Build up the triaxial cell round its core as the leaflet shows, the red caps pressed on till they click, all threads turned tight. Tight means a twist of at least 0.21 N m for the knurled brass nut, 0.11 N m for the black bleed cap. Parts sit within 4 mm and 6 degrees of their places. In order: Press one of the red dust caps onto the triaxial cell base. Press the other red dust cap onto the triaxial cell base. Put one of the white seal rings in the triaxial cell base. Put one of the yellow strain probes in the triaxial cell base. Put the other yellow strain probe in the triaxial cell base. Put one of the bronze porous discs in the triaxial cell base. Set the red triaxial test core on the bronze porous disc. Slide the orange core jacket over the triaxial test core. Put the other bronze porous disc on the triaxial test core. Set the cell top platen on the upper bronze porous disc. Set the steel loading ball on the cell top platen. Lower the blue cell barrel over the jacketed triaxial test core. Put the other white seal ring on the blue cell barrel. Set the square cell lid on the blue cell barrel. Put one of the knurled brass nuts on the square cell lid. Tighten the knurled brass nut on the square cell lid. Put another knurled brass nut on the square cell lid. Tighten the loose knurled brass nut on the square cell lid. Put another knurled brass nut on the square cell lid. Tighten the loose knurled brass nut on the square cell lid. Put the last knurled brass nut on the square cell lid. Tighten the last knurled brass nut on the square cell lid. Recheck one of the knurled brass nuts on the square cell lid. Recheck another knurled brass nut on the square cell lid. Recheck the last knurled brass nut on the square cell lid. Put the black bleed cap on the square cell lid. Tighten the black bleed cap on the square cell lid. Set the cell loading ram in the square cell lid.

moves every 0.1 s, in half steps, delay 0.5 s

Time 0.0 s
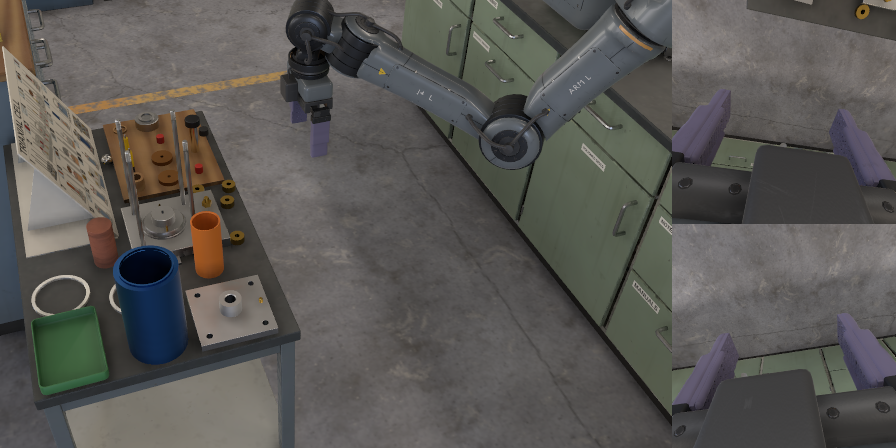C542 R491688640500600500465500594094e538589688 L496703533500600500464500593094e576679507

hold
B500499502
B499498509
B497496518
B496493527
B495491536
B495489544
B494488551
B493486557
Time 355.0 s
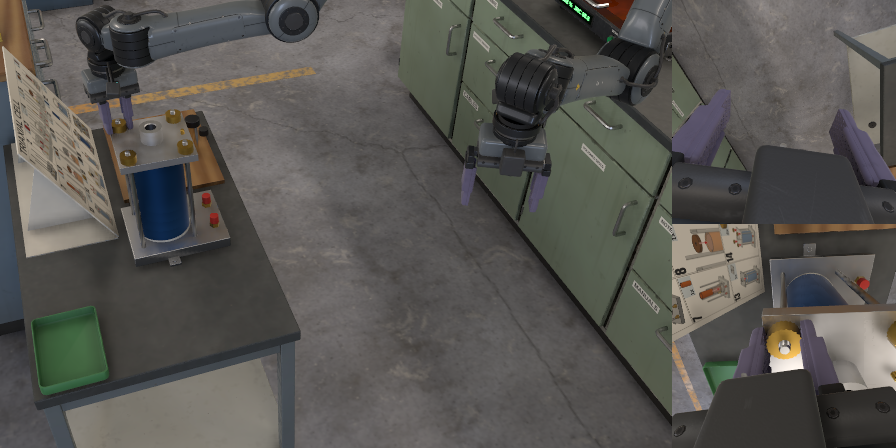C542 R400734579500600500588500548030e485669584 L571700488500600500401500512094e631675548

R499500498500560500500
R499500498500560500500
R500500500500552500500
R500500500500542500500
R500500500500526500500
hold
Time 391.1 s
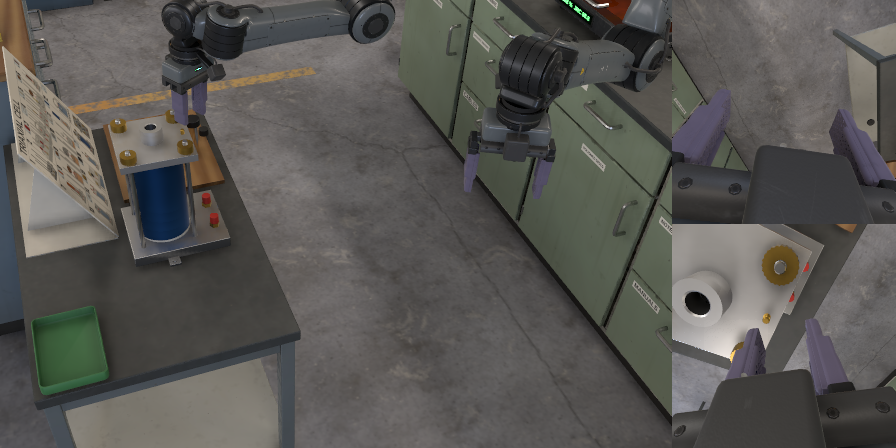C542 R437726582495600499555504584040e522679604 L571693487500600500401500512094e631668548

R486532595504444498500
R486532593503446497500
R486532593501448497500
R486530595502450499500
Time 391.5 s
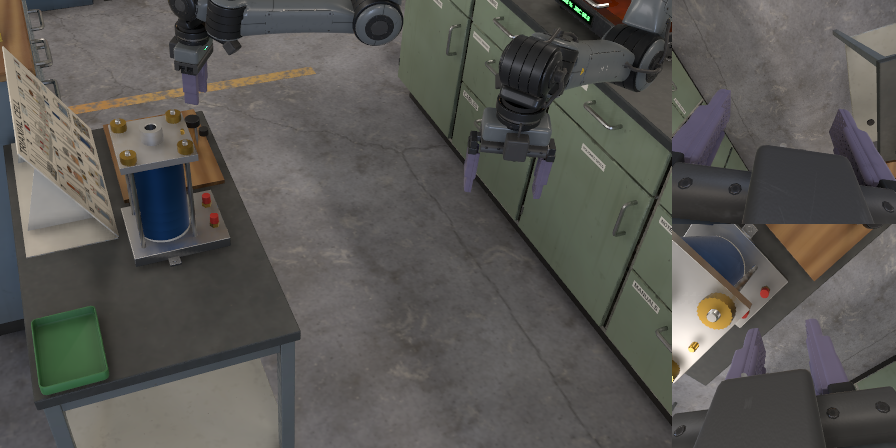C542 R436730606496600499511501599040e526680602 L571693487500600500401500512094e631668548

R488530594502454499500
R487532592502460499500
R487530586500470500500
R487524577500480500500
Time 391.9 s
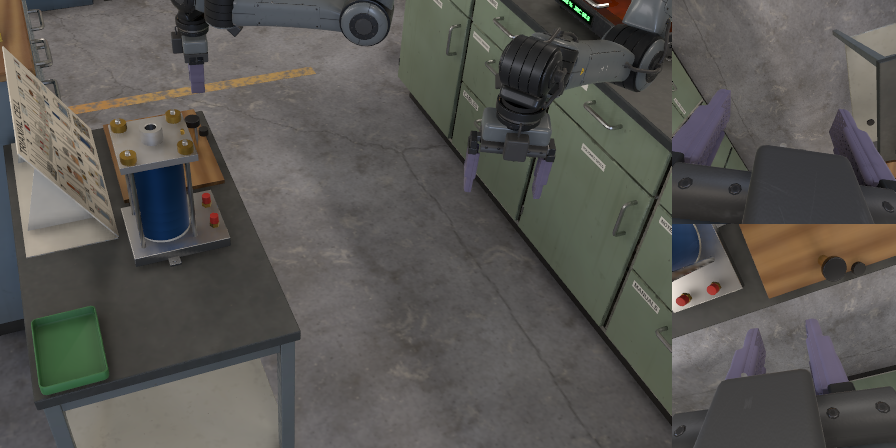C542 R433738627499600500469500595040e518679602 L571693487500600500401500512094e631668548

R490518559
R494512537
R499506518
R500502504500500500500
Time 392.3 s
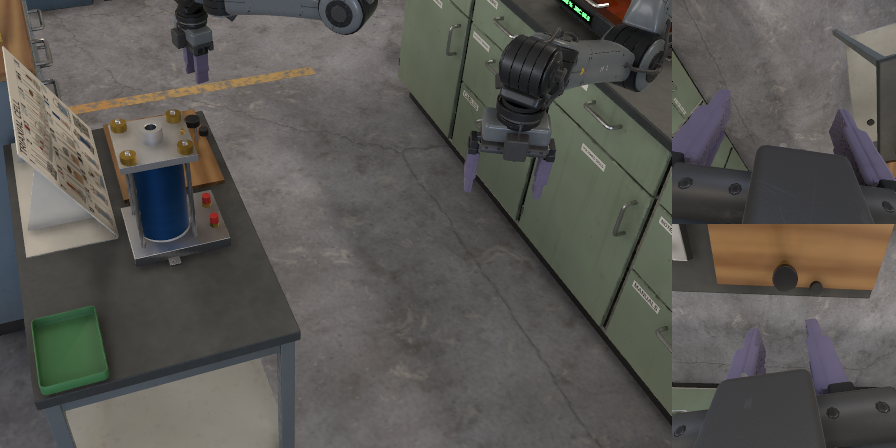C542 R430744646500600500442500581040e512676608 L571693487500600500401500512094e631668548

hold
hold
hold
R500508500e500508496 L500508500e500508500
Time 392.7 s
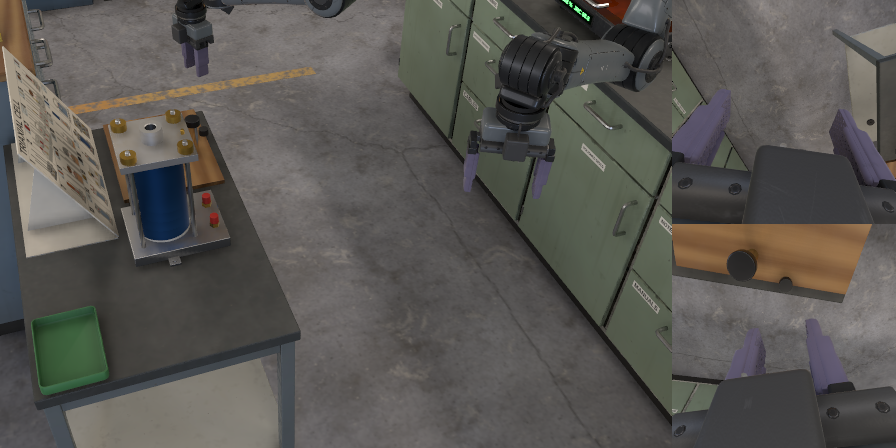C542 R428748659500600500435500576040e504672616 L571693487500600500401500512094e631668548

R500520500e498520496 L500520500e500520500
R500532500e501534497 L500532500e500534500
R501542502e500540500 L500542500e500542500
R500552500e498542501 L500552500e502544504
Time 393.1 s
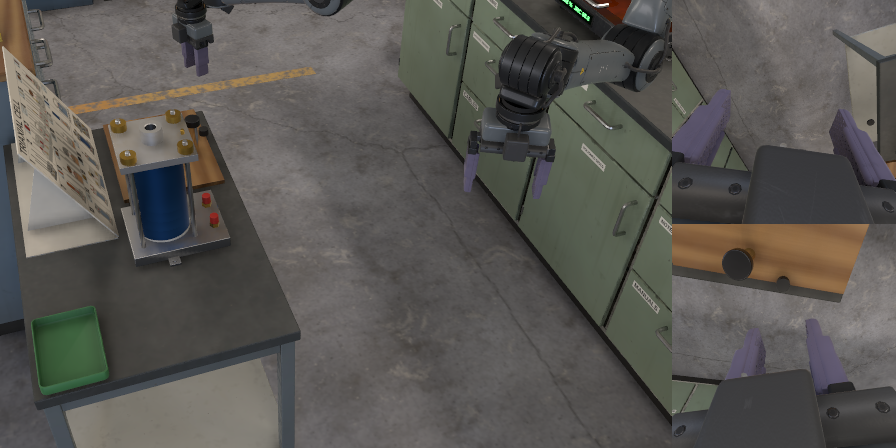C542 R428749659500600500435500576040e504672616 L571693487500600500401500512094e631668548

R500550500e498540501 L500550500e502542504
R500542500e500540500 L500544500e501540502
R500538500e502540499 L500538500e500540500
R500540500e502542499 L500538500e500540500
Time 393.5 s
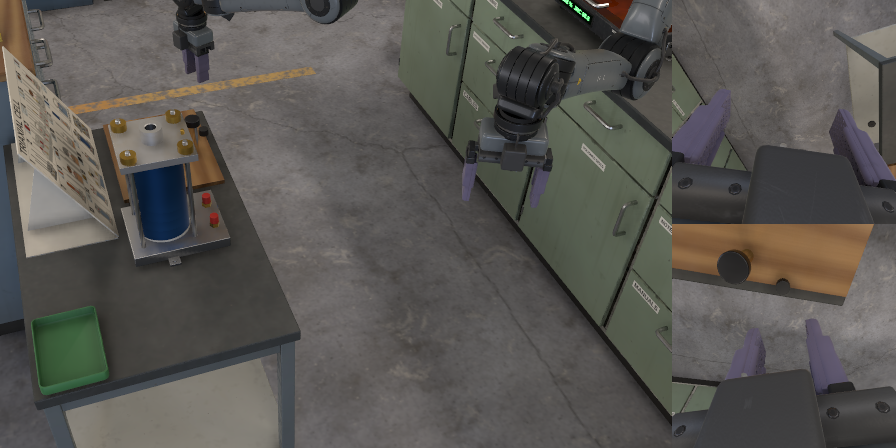C542 R428756660500600500435500576040e504679616 L571700487500600500401500512094e631675548

R500542500e500542500 L500542500e500542500
R500542500e500542500 L500544500e500542500
R500542500e500542500 L500542500e500542500
R500540500e502542499 L500540500e500540500
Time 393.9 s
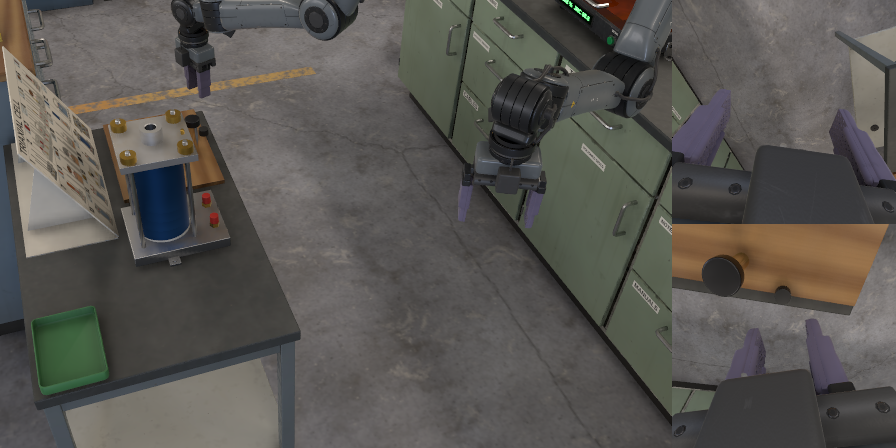C542 R428765660500600500435500576040e504685616 L571709487500600500401500512094e631682548

R500540500e502540499 L500538500e500540500
R500536500e502542499 L500534500e499540498
R500524500e504540498 L500524500e498536496
R500510500 L500510500e498518496
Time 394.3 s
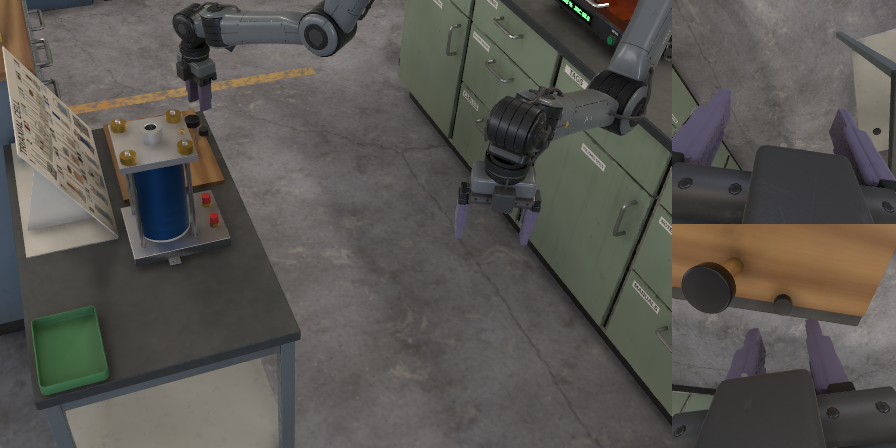C542 R428774660500600500435500576040e504695616 L571718487500600500401500512094e631691548

hold
hold
hold
hold
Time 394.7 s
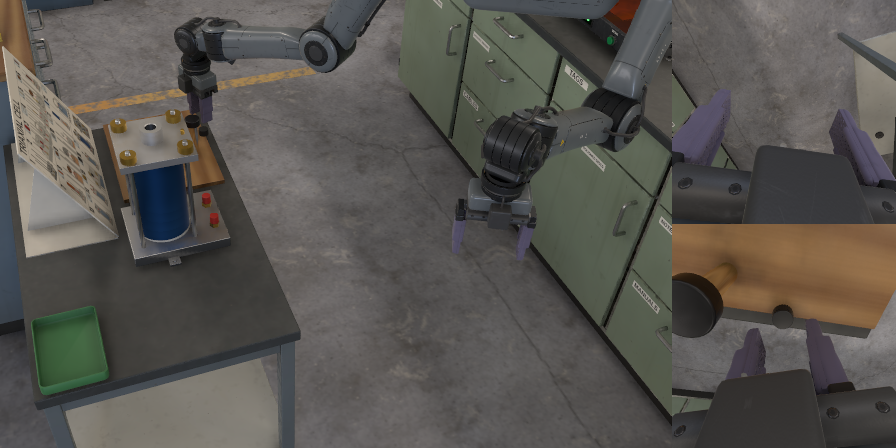C542 R428783660500600500435500576040e504706616 L571727488500600500401500512094e631702548

R502518499 L500502500
R502536499
R504540500
R503534501501502502475
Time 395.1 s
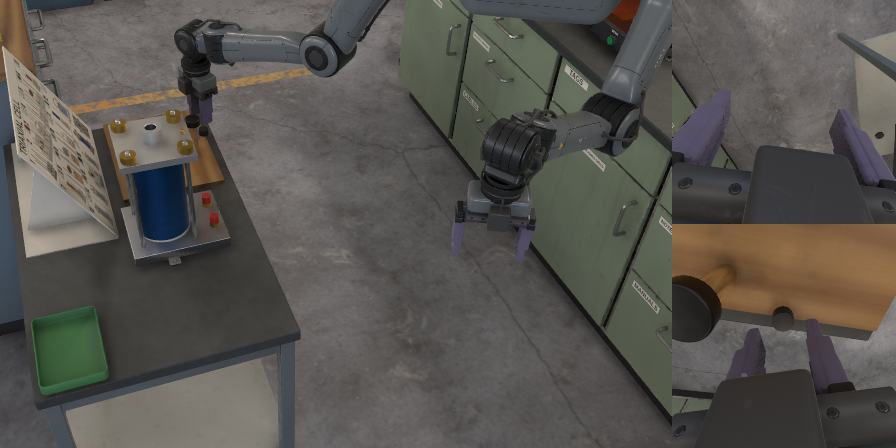C542 R428783660500600500435500576040e504707616 L571727487500600500401500512094e631702548

R502530499
R502526499
R500514500
hold
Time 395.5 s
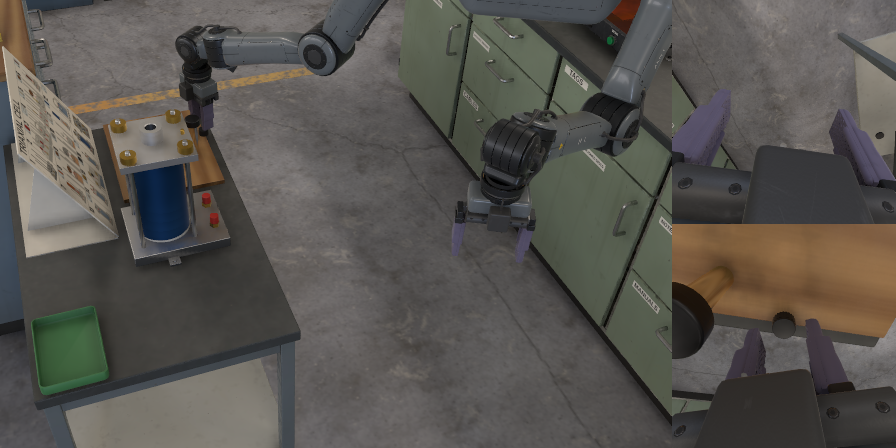C542 R428789660500600499435501576040e503706617 L571727487500600500401500512094e631702548

hold
hold
hold
hold
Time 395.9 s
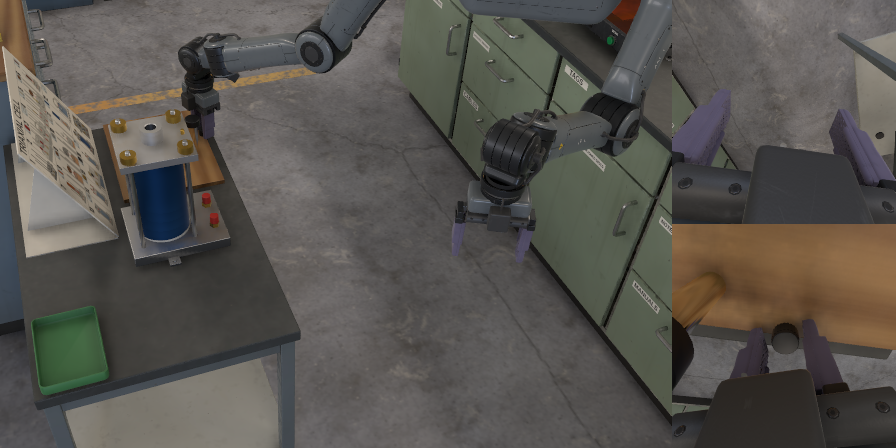C542 R429794659500600500435500576027e502705617 L571727487500600500401500512094e631702548

R500498500 L500496500
R500488500e498488501 L500488500e500488500
R500474500e498472501 L500474500e500472500
R498460501e498460501 L500462500e500462500
R500452500e502460499 L500452500e499458498
R500450500e504462498 L500450500e498456496
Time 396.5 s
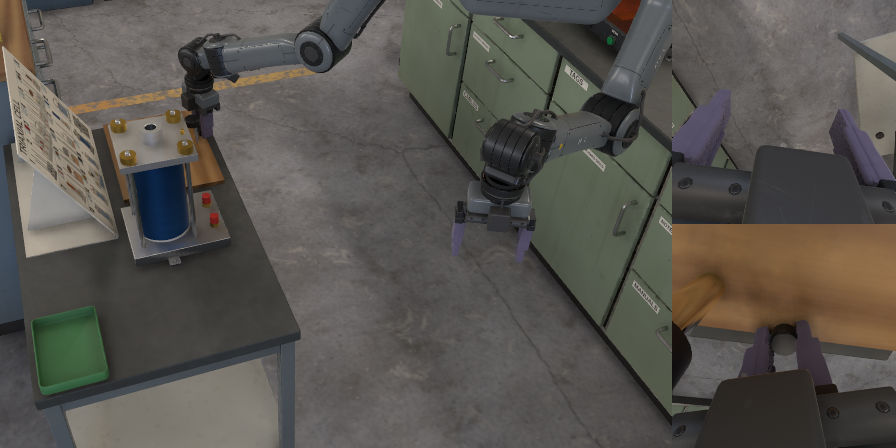C542 R428794660499600500435500576024e502705617 L571727487500600500401500512094e631702548

R502456499e502460499 L500456500e499458498
R500458500e500458500 L500458500e500458500
R500458500e500458500 L500458500e500458500
R500460500e498458501 L500460500e500460500
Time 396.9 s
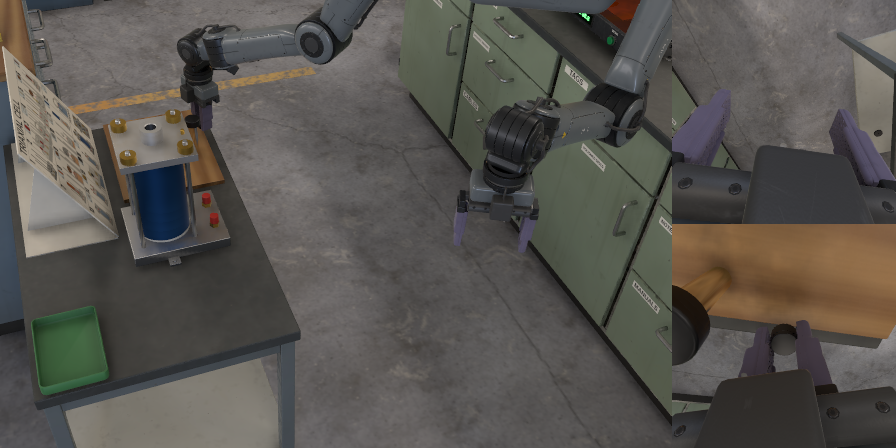C542 R428787660499600500435500576024e502700617 L571720488500600500401500512094e631697548

R500460500e500458500 L500460500e500460500
R500460500e498458501 L500462500e500460500
R500460500e500458500 L500460500e500458500
R500460500e500458500 L500458500e500458500
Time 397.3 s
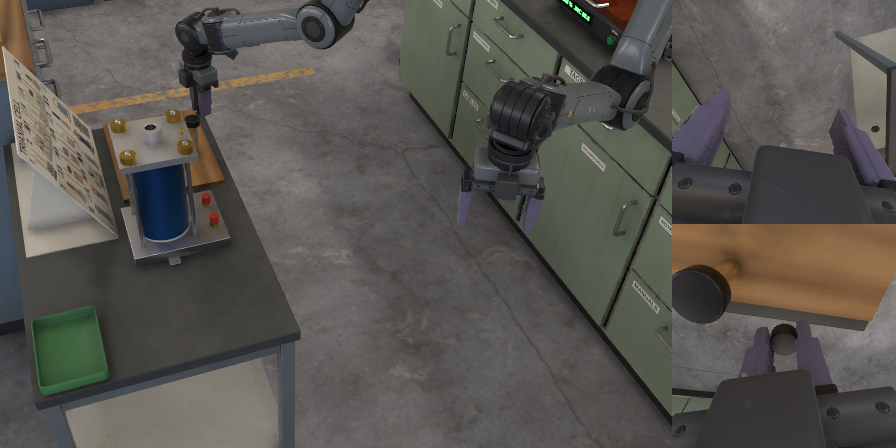C542 R428775659499600500435500576024e502689617 L571709487500600500401500512094e631685547

R500460500e498458501 L500460500e501460502
R500470500e494456502 L500470500e502462504
R501482502e495468504 L500484500e502474504
hold
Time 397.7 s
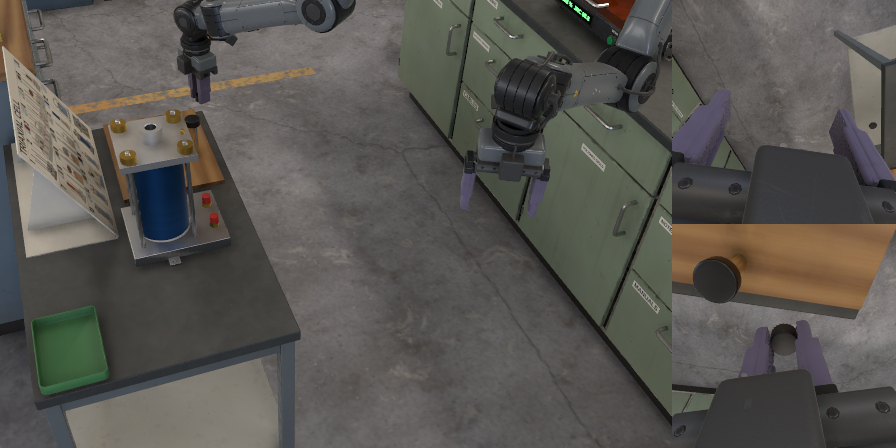C542 R428766659499600500435500576024e502680617 L571700487500600500401500512094e631676547

R500500500
L500498500
hold
hold
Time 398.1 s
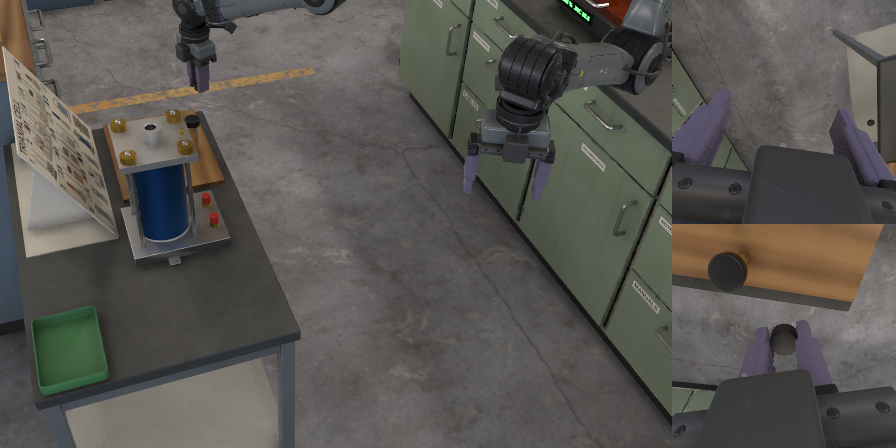C542 R428760660500600500435500576024e501671617 L571693487500600500401500512094e631668548

R501486478
R501472452
R503464425
R503456411
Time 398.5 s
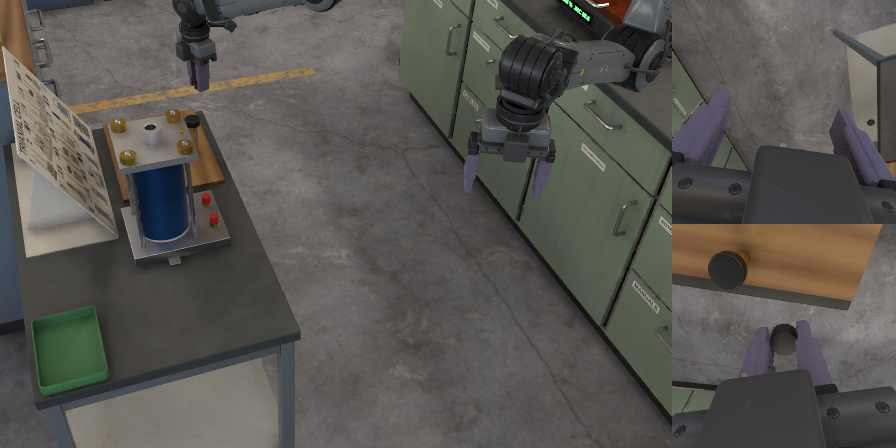C542 R428760660499600500435500576024e501671617 L571693487500600500401500511094e631668548

R503450405
R505450404499498498500
R505450404
R504450403499496498500
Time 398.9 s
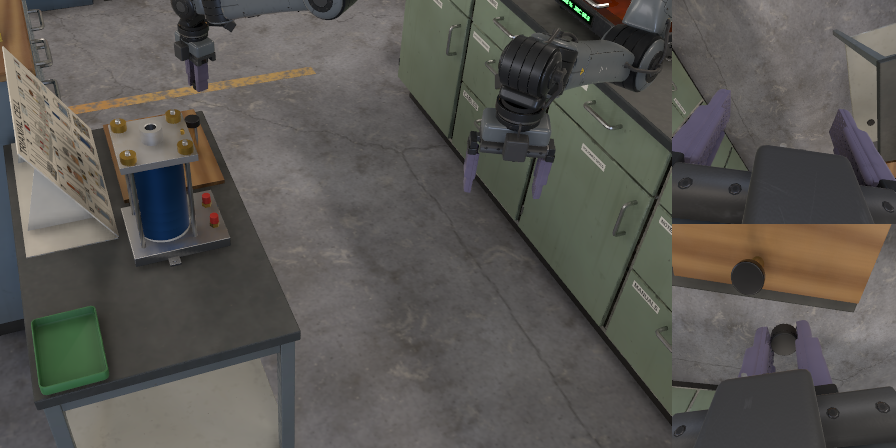C542 R429756652499600500435499576024e505673614 L571693487500600500401500512094e631668548

R504450403499486498500
R505450404500476500500
R505452404500468500500
R505452404499466498500
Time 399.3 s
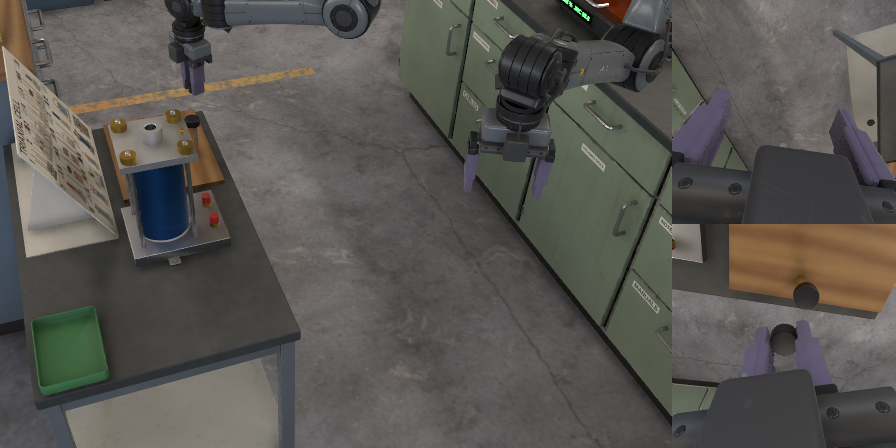C542 R430743629499600500435499576024e516678603 L571693487500600500401500512094e631668548

R502456403499470498500
R503466401498476501500
R502488403498486501500
R502510412
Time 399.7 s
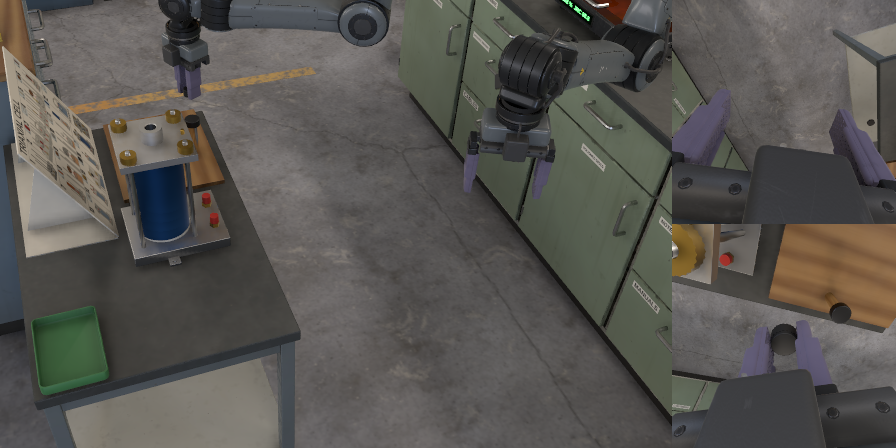C542 R431732608499600501423499564024e522679600 L571693487500600500401500512094e631668548

R500516435
R499512457
R499508478
hold
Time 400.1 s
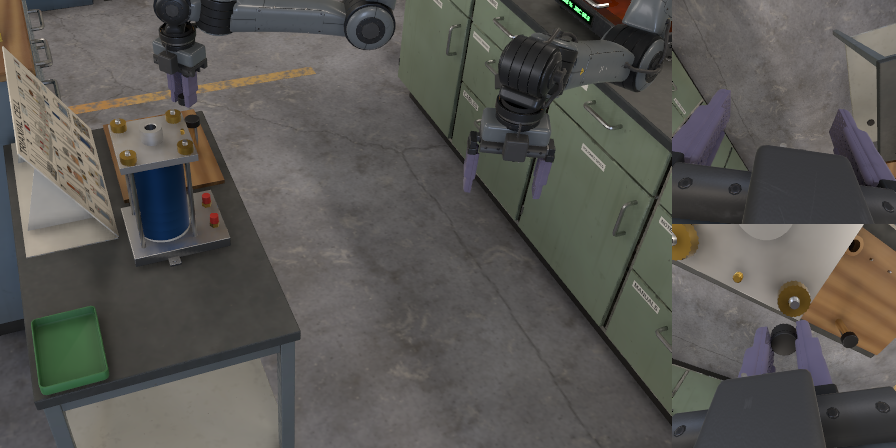C542 R432725589499600500413499550024e522680598 L571693487500600500401500512094e631668548

hold
hold
R499508503
R499518507499500498500
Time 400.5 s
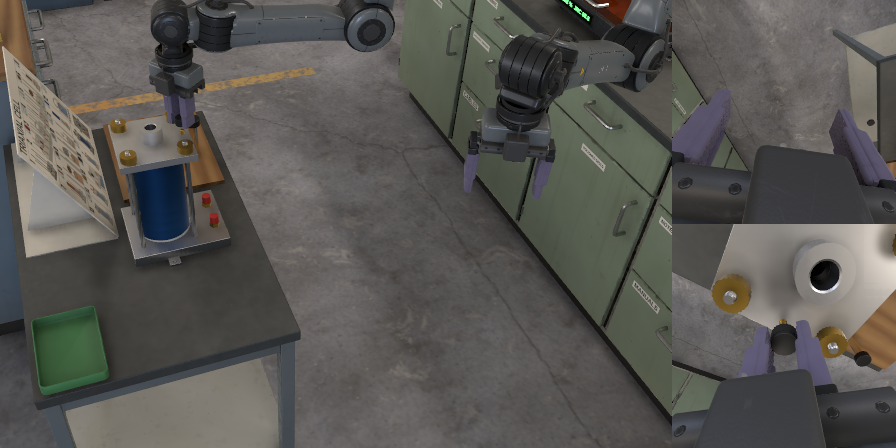C542 R432728576500600500413499549024e521679595 L571693487500600500401500512094e631668548

R500520504
R499516503
R501512502
hold
hold
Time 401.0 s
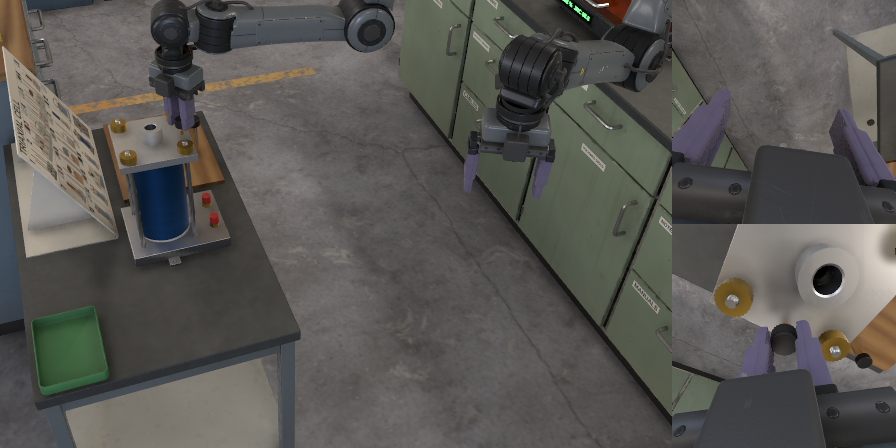C542 R432730576500600500413500549024e521679595 L571693487500600500401500512094e631668548

hold
R499498503502550499500
R499498503502600499500
R499498503502614499500
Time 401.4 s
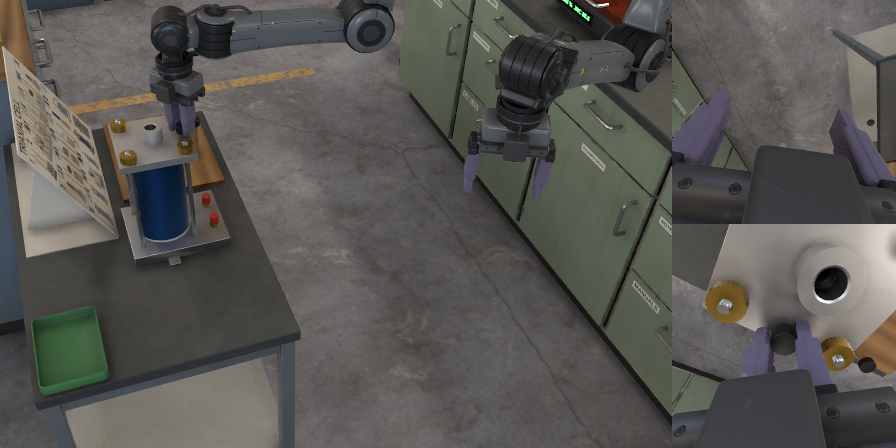C542 R432733576500600500413500549024e521679595 L571693487500600500401500511094e631668548

R499498503502616499500
R497498503501616502500
R497498503503616501500
R497498503502616499500
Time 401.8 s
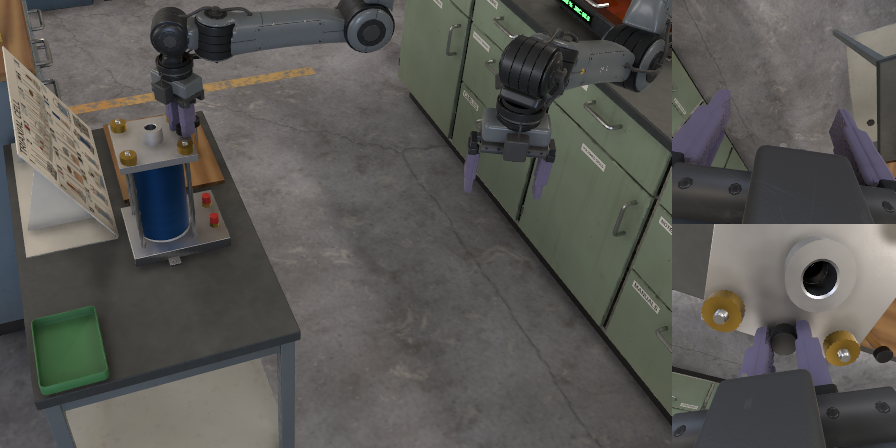C542 R432733576500600500437501577024e520679595 L571693487500600500401500511094e631668548

R497498503500616500500e471494504
R497498503502616499500
R497498503502610499511
R498498505500582500500
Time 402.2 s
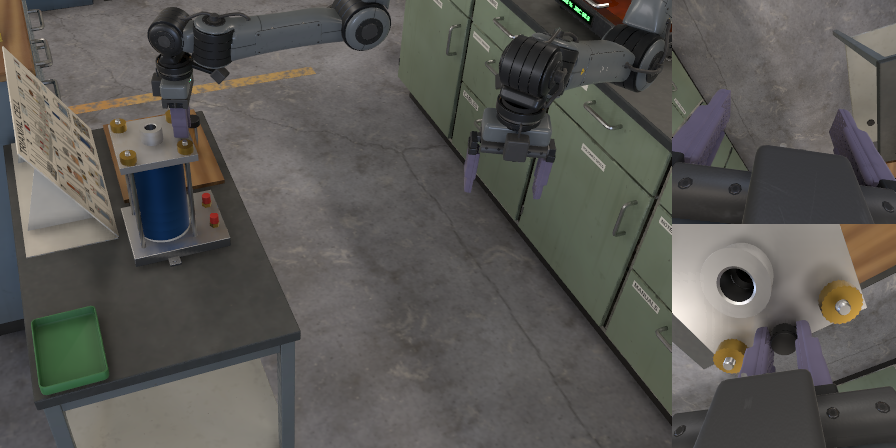C542 R432733576500600500510500600024e518679596 L571693487500600500401500512094e631668548

R498498505500548500500
R498498505503522501500
hold
hold
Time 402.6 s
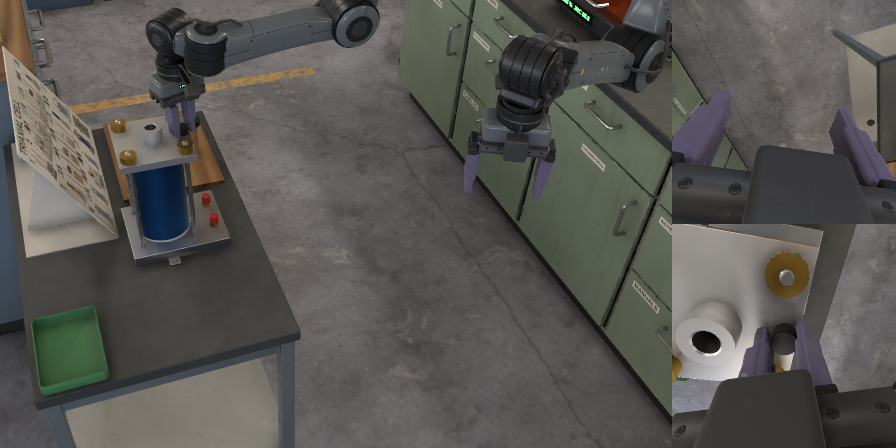C542 R432733576501600500588500547024e511677596 L571693487500600500401500512094e631668548

hold
hold
hold
R501502497499452498500
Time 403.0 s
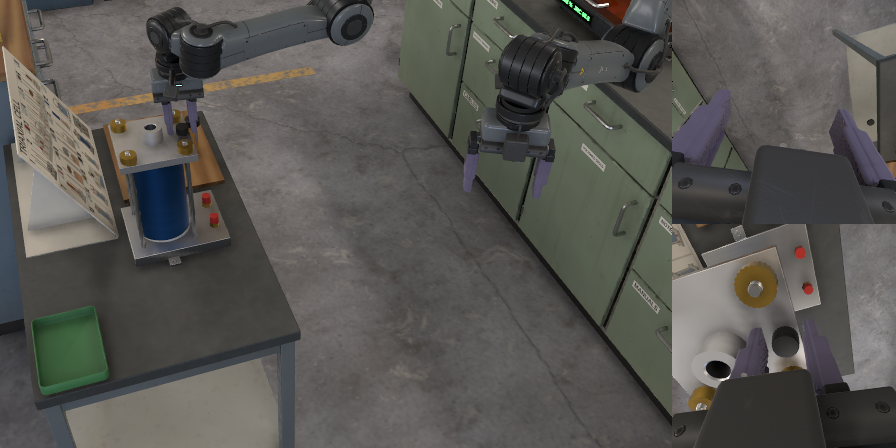C542 R432733577500600500597500525035e510677597 L571693488500600500401500512094e631668548

R501502497499402498500
R502500499500384500500
R501500502498384501500
R498500501498384501500
R500500500500384500500
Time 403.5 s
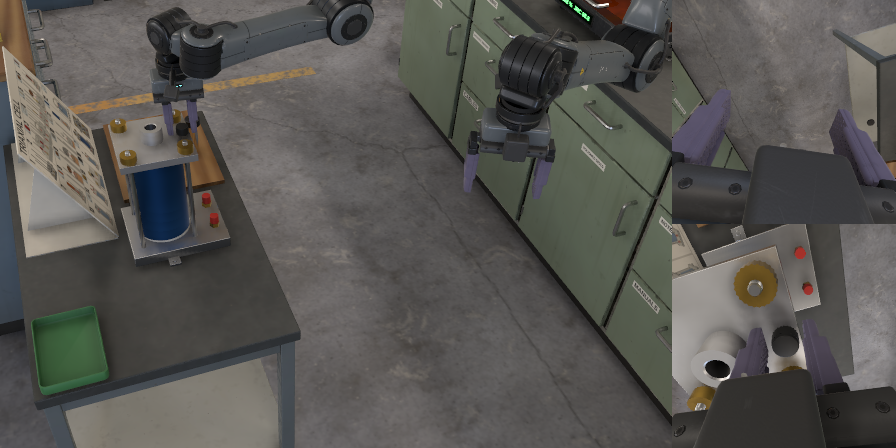C542 R432733577500600500595500530035e511677597 L571693487500600500401500512094e631668548

R500500500500386500500
R500500500498386501500
R500500500498386501500
R500502500500386500500
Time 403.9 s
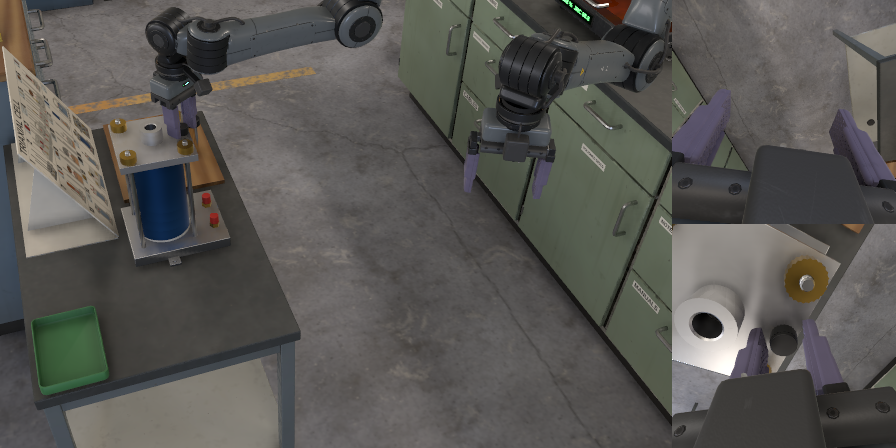C542 R432733577501600500548500588035e515678597 L571693487500600500401500512094e631668548

R500500500500386500500
R500500500500384500500
R500500500500384500500
R500500500498386501500
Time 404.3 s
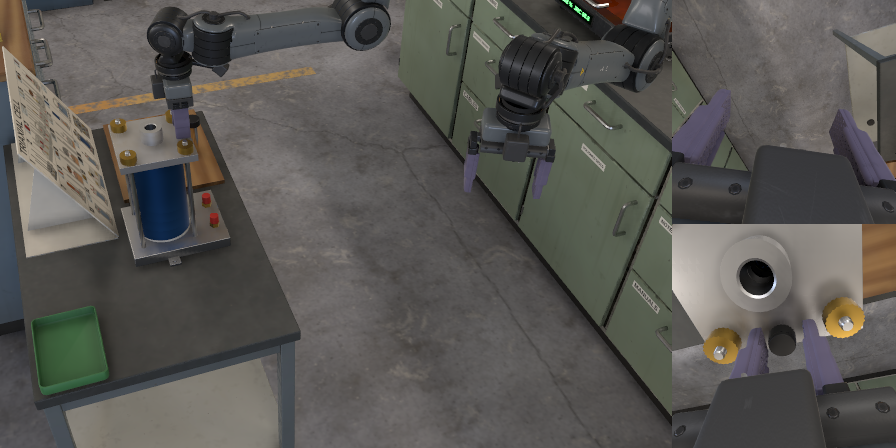C542 R432733576500600500452500588035e520679596 L571693487500600500401500512094e631668548

R500500500497386499500
R500502500500386500500
R500500500500386500500
R500500500500384500500
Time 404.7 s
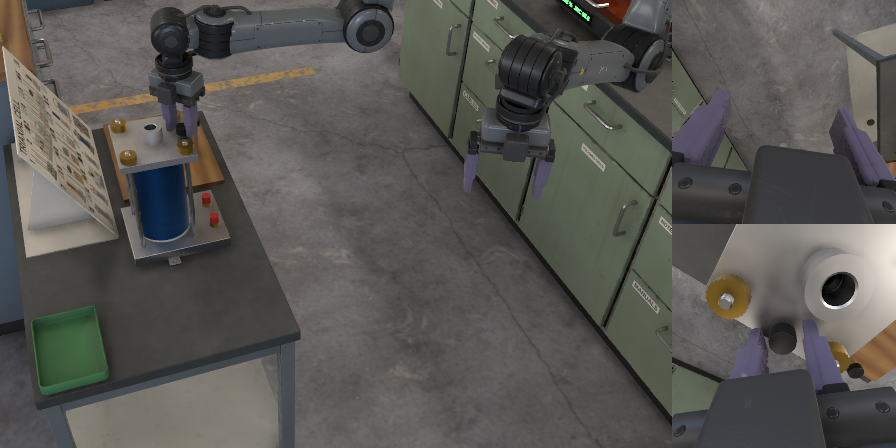C542 R432733577500600500404500529035e521679595 L571693487500600500401500512094e631668548

R500500500500384500500
R500500500500386500500
R500500500499386498500
R500500500499390498485e482494493
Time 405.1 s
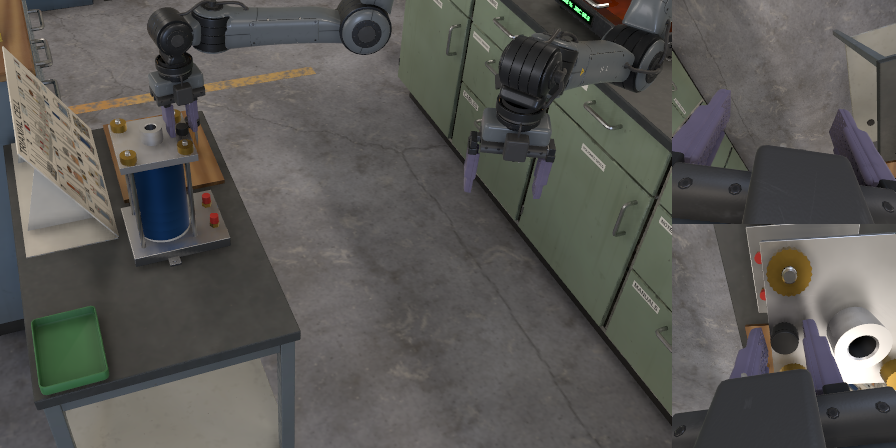C542 R432733577500600500424500435035e519679592 L571693487500600500401500512094e631668548

R497500499500420500500
R500502500500460500500
R500500500499524498500
R500500500500580500500
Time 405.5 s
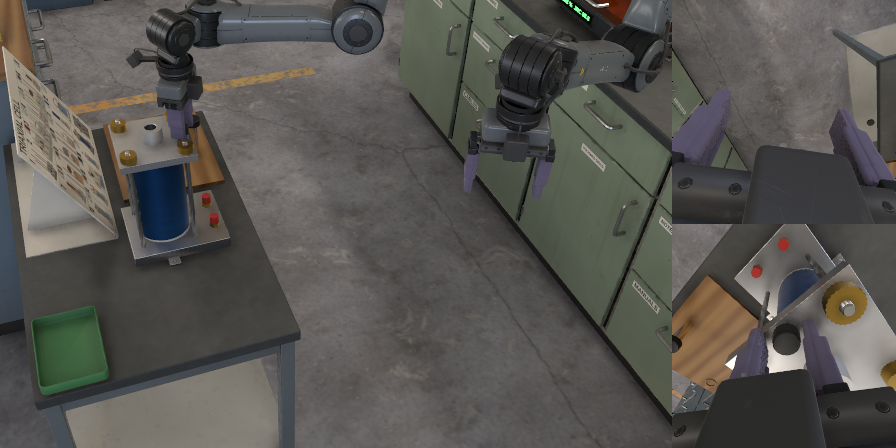C542 R432733577500600500503500400035e515678590 L571693487500600500401500512094e631668548

R497500503501606502500
R497500503501610502500
R497500503500610500495
R497500503500610500500
